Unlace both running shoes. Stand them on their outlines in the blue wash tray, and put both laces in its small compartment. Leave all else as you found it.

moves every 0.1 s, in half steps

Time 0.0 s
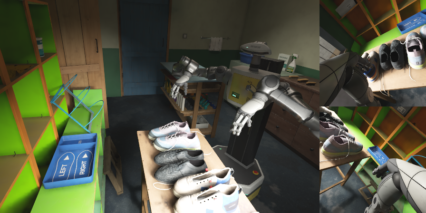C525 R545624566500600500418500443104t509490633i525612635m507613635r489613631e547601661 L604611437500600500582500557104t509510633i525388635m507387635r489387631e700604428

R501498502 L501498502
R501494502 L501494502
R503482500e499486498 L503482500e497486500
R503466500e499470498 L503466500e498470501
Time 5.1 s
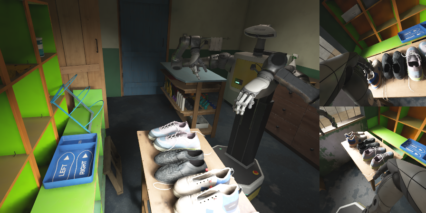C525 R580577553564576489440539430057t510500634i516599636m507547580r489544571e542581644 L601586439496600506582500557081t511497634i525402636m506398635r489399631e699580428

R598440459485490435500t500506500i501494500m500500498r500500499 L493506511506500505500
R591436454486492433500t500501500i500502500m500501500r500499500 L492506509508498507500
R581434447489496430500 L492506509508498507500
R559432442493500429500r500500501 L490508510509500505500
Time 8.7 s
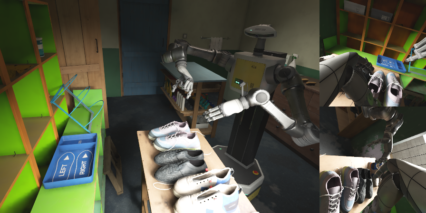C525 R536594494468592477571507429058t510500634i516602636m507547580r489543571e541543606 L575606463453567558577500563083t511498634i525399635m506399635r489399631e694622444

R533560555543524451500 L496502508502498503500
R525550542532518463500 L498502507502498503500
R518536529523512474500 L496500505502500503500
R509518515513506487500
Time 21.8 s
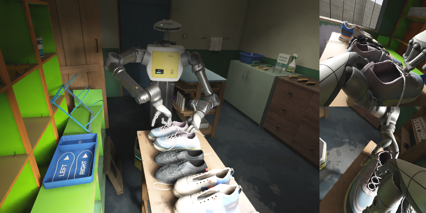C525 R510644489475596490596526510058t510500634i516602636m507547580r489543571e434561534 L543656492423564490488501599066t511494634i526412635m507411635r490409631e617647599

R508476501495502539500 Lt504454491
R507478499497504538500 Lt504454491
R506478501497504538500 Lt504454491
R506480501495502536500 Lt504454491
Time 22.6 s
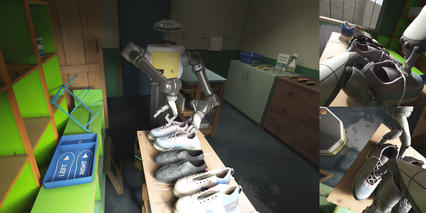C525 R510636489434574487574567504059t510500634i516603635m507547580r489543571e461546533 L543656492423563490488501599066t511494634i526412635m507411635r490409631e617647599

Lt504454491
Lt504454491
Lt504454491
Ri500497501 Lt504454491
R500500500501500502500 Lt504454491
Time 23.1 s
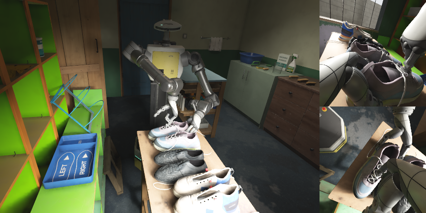C525 R510635489432572486572569503059t510500634i516604635m507547580r489543571e463545533 L543656492423563490488501599066t511494634i526412635m507411635r490409631e617647599

R500498500501500507500 Lt504454491
R500496500499502516500i501496500 Lt504454491
R502496499499502521500 Lt504454491
R500496500498502524500i501495500 Lt504454491
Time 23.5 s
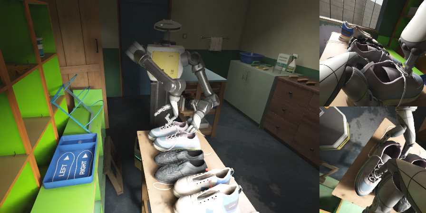C525 R510635489425565486565576503059t510500634i516604635m507547580r489543571e468545533 L543656492423563490488501599066t511494634i526412635m507411635r490409631e617647599

R498494501498502527500 Lt504454491
R497492500498502527500i500494501 Lt504454491
R497492500497500525500 Lt504454491
R493492498497500522500i500491502 Lt504454491
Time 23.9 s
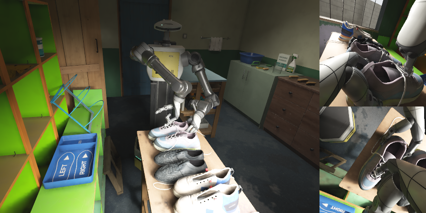C525 R510633489415550486551586501061t510500634i516607634m507547580r489543571e479546535 L543656492423563490488501599066t511494634i526412635m507411635r490409631e617647599

R490492497498500520500i500489502 Lt504454491
R489492499499502516500i501486503 Lt504454491
R489494499499502511500i501483503 Lt504454491
Ri501481503 Lt504454491
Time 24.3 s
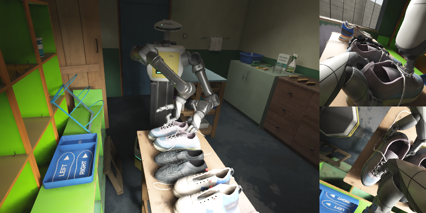C525 R509631490410541487542591499063t510500634i516611633m507547580r489543571e484548536 L543656492423563490488501599066t511494634i526412635m507411635r490409631e616648599

R490498497i501479504 Lt504454491
Ri501478504 Lt504454491
Ri502476503 Lt504454491
R488500497500498500500i502475503 Lt504454491
R488504497501498494500i502474503 Lt504454491
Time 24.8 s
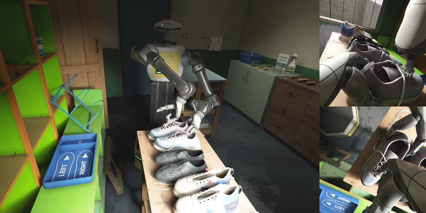C525 R510631490410541486542591499061t510500634i516607634m507547580r489543571e484547536 L543656492423563490488501599066t511494634i526412635m507411635r490409631e616648599

R485506497502498486500i502474503 Lt504454491
R485510497502498480500i502475502 Lt504454491
R486512498503498475500i502476502 Lt504454491
R486512498504498469500i501478501 Lt504454491
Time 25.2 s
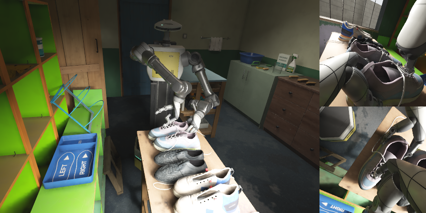C525 R509634489417553485554584501057t510500634i516599636m507547580r489543571e476546534 L543656492423563490488501599066t511494634i526412635m507411635r490409631e616648599

R492506499506498465500 Lt504454491
R497496500505498464500i501485500 Lt504454491
R502490499505498464500i501488500 Lt504454491
R504486499505498464500i501490500 Lt504453491
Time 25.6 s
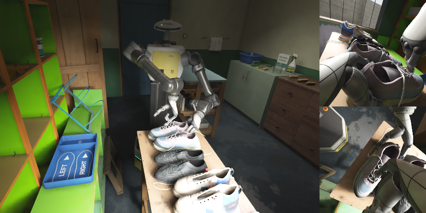C525 R510635489433573486573568504054t510500634i516594636m507547580r489543571e461545533 L543656492423563490488501599066t511494634i526412635m507411635r490409631e617647599

R506486501506496462500i501492500 Lt504454491
R506486501505496461500i501493500 Lt504453491
R506486501504498459500i500495500 Lt504453491
R506486501505498458500i500496500 Lt504453491
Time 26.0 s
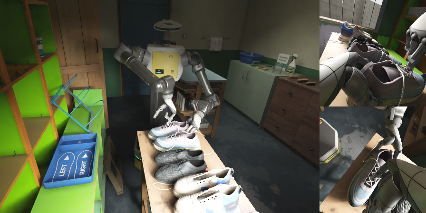C525 R511635489452587487587549507054t510500634i517594636m507547580r489543571e447548533 L543656492423563491489501599066t511494634i526412635m507411635r490409631e617647599

R506486501505496458500i500498500 Lt504453491
R504488499505496458500i500499500 Lt504453491
R503488500505498461500i500501500 Lt504453491
R502488499503498465500i499502500 Lt504453491
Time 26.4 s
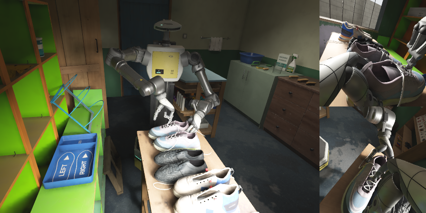C525 R512634489477597490596524511054t510500634i517594637m507547580r489543571e433556534 L543656492423564491489501599066t511494634i526412635m507411635r490409631e617647599

R500494500503498472500i499505499 Lt504454491
R499504498504498479500i499506499 L500534503t504454491
R500504497502500486500i500505499 Lt504454491
R499504498 L500536503t504453491
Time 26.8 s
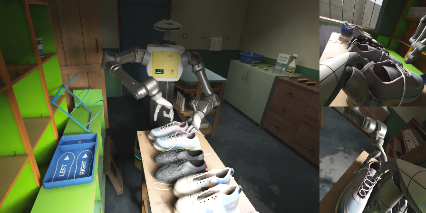C525 R513633489492599491599509512058t510500634i516600636m507547580r489543571e426562536 L543656492423564490489501599066t511494634i526412635m507411635r490409631e617647599

L500538503t504453491
Ri500501500 Lt504453491
Lt504453491
Lt504453491
Lt504453491
R502504496 Lt504453491
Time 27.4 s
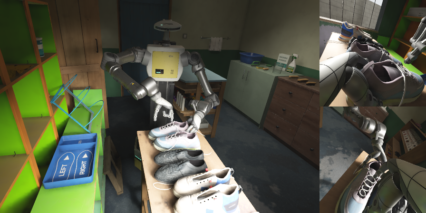C525 R513634489493599491599508512058t510500634i516602635m507547580r489543571e426563536 L543656492423564490488502599066t511494634i526412635m508411635r490409631e617647599

Lt504453491
Lt504453491
R502500499 Lt504453491
Lt504453491
R502502499 Lt504453491
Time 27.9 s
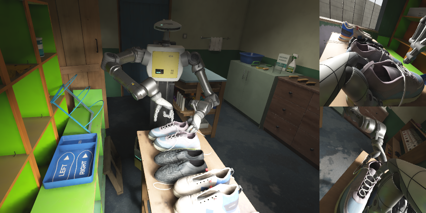C525 R513634489493599491599508512058t510500634i516602635m507547580r489543571e426563536 L543656492423563490488502599066t511494634i526412635m508411635r490409631e617647599

R507510499502500499500 Lt504453491
R512522503 Lt504453491
R512528503502500499500 Lt504453491
R506530501 Lt504453491
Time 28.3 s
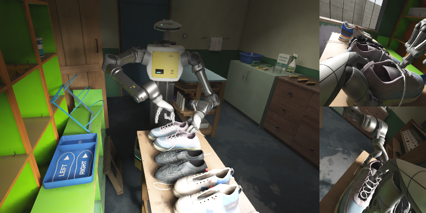C525 R515638490494600492599507512058t510500634i516602635m507547580r489543571e428565536 L543656492423563490488502599066t511494634i526412635m508411635r490409631e617647599

R502530499 Lt504453491
R496532498 Lt504453491
R498528497501500502500 Lt504453491
R499520498499502506500 Lt504453491
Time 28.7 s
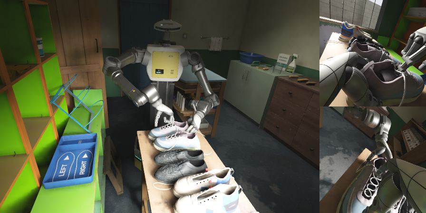C525 R515644489493600493599508512058t510500634i516602635m507547580r489543571e428569535 L543656492423564490488502599066t511494634i526412635m508411635r490409631e617647599

R503510500498502514500 Lt504453491
R506498501497502525500 Lt504453491
R507486499496502534500 Lt504453491
R506480498495502539500 Lt504453491
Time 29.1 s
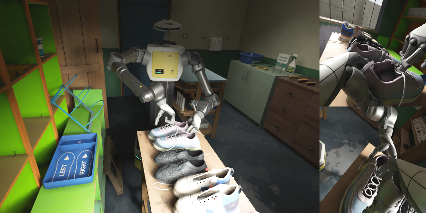C525 R515643490475596490596526510058t510500634i516602635m507547580r489543571e435562533 L543656492423563490488502599066t511494634i527412635m508411635r490409631e617647599

R507476499496502541500i500499500 Lt504453491
R507476499496504541500e586438494 Lt504453491
R507478499495504539500 Lt504453491
R507478499495502539500 Lt504453491
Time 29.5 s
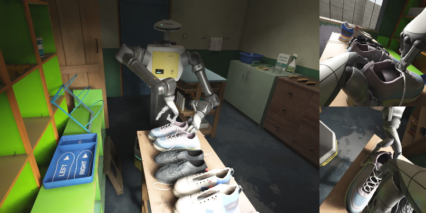C525 R515637490449585488585552506058t510500634i516602635m507547580r489543571e452550532 L543656492423563490488502599066t511494634i527412635m508411635r490409631e617647599

R507480499496502541500 Lt504453491
R506482501496502541500 Lt504453491
R504484499495502536500 Lt504453491
R502486499495502532500 Lt504453491
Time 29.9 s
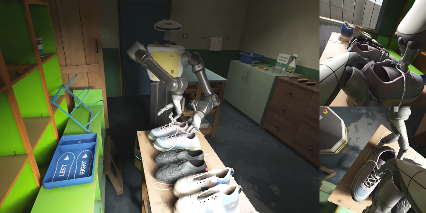C525 R515633490428568487568573503060t510500634i517606635m507547580r489543571e469545533 L543656492423563490488502599066t511494634i527412635m508411635r490409631e617648599

R499490498497502525500i499496501 Lt504453491
R500494500498502520500 Lt504453491
R500498500i500494501 Lt504453491
R500498500501500504500 Lt504453491
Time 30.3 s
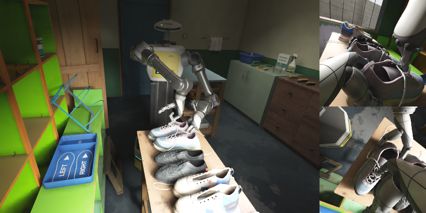C525 R515632490420559487559580501060t510500634i515605635m507547580r489543571e477545535 L543656492423563490489502599066t511494634i527412635m508411635r490409631e617648599

Ri501493501 Lt504453491
Ri501493501 Lt504453491
Ri501492501 Lt504453491
R497500500498500504500 Lt504453491
R496498498497500510500i501493501 Lt504453491
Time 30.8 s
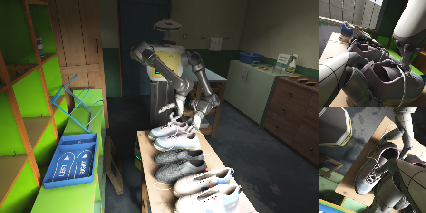C525 R515631490419557487557582501059t510500634i516603635m507547580r489543571e478545535 L543656492423563490488502599066t511494634i527412635m508411635r490409631e617648599

R496498498498500517500i501493501 Lt504453491
R497496500499502521500 Lt504453491
R498496501497502525500i501492502 Lt504453491
R500494500497500528500i501491502 Lt504453491
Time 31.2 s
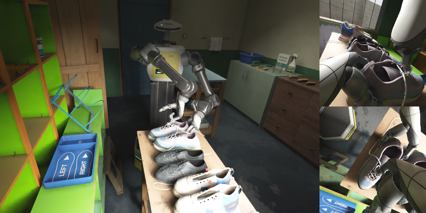C525 R515630490411544487544590498060t510500634i516606635m507547580r489543571e486547537 L543656492423563490489502599066t511494634i527412635m508411635r490409631e617648599

R497492500497500522500 Lt504453491
R493492498498500517500i501488502 Lt504453491
R489490499500500513500i501487502 Lt504453491
R489490499500502510500i501485502 Lt504453491
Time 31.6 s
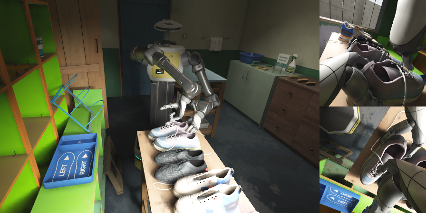C525 R514628490407534487534594497061t510500634i516608634m507547580r489543571e492549539 L543656492423563490488502599066t511494634i527412635m508411635r490409631e617648599

R488488497499502508500i502484502e500508500 Lt504453491
R485488497i502482503 Lt504453491
R483488498499500506500i501480503 Lt504453491
R497500500500500500500i501479503 Lt504453491
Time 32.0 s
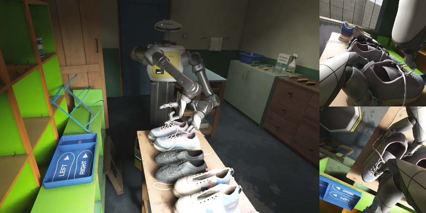C525 R513626490406531487532595497062t510500634i516609634m507547580r489543571e492549539 L543656492423563490488502599066t511494634i527412635m508411635r490409631e617648599

R499506498i501476503 Lt504453491
Ri501478502 Lt504453491
Ri501481501 Lt504453491
Lt504453491
Lt504453491
Lt504453491
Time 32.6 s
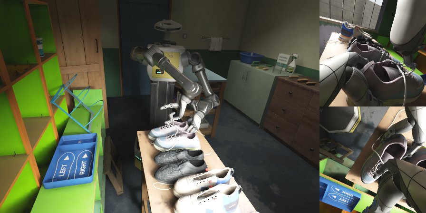C525 R514628490406532487533594497058t510500634i517601635m507547580r489543571e492550538 L543656492423563490488502599066t511494634i527412635m508411635r490409631e617648599

R490500497502500496500 Lt504453491
R489500499503498490500i501484501 Lt504453491
R488502497502498483500 Lt504453491
R489502499503498475500 Lt504453491
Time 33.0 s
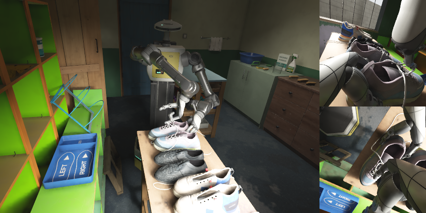C525 R514629490410541486541591498057t510500634i517598636m507547580r489543571e488548537 L543656492423563490489502599066t511494634i527412635m508411635r490409631e617648599

R494500499505498468500i501487501 Lt504453491
R502494499505498464500i500489501 Lt504453491
R507490499506498462500i500491501 Lt504453491
R508488501505498461500i500493501 Lt504453491
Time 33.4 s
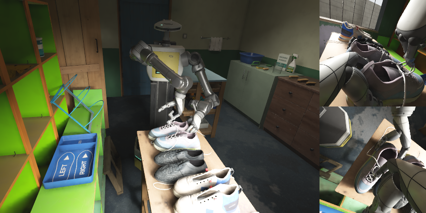C525 R515629490423562487562578502056t510500634i516597636m507547580r489543571e475544535 L543656492423563490489502599066t511494634i527412635m508411635r490409631e617648599

R506486501506496459500i501493501 Lt504453491
R503484500506494459500i501494501 Lt504453491
R498484497506494459500i500495500 Lt504453491
R496482495506494459500i500496500 Lt504453491
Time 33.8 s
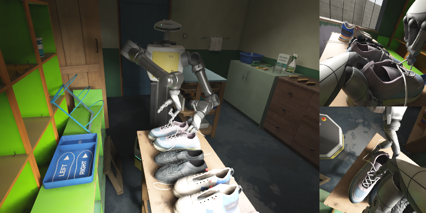C525 R515628490442580487580559508057t510500634i517598636m507547580r489543571e459543533 L543656492423563490488502599066t511494634i527412635m508411635r490409631e617648600

R495480496508494458500i499495500 Lt504453491
R493478498508494458500i499496500 Lt504453491
R489480496507498457500 Lt504453491
R484482495507500457500i499496500 Lt504453490
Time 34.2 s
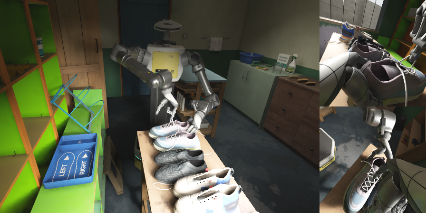C525 R514627489465593489593536513057t510500634i517600636m507547580r489543571e443548533 L544656492423563489488502599066t511494634i526412635m508411634r490409631e617648600

R479484496505502458500 Lt504453490
R478486497503506462500i498496500 L494540505t504453491
R467486500502510463500 L494540505t504454491
R454486500503514462500i498494500 L494538505t504454491
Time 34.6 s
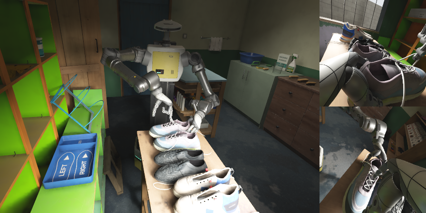C525 R509628489486599490599515509060t510500634i517605635m507547580r489543571e427555536 L544655492423563489487502599066t511494634i526412635m508411634r490409631e617648600

R439490500505516464500 L492538506t504454491
R428496498503516465500 L493536508t504454491
R436510499501514469500i497485501 Lt504454490
R452524500502512473500i497480502 Lt505451488i497530494m498517497
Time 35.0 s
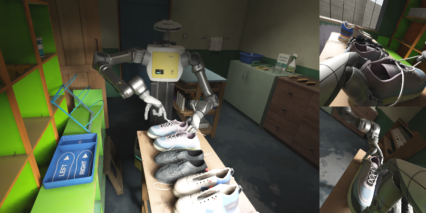C525 R499633489501600492600499499065t510500634i518614633m507547580r489543571e410563543 L541656492423563490488501599066t512493634i526411635m508410635r490408631e615648599

R467530500501510479500i496475503 Lt505451488
R474528500502508483500i496474503 L515530506t505451489
R481518502i496473503 L515530506t505451488m498518497r499506500
R487506500i497471503 L516532505t505451488
